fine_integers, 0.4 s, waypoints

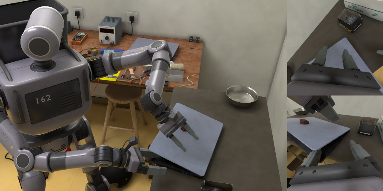R 561 218 39, 33 87 -35, 94 -30 15, 94. L 596 330 110, 63 39 -67, -5 -84 -54, 50. Camera 1239 -305 943, -68 46 -58, 55 83 1
56113,21833,3857,-17061,-13947,-13182,9364,59616,32986,10964,-24558,3221,-8538,4995

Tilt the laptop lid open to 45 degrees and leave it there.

56107,21858,3168,-17171,-14172,-13172,9400,53741,30961,11363,-22338,6024,-7865,4995
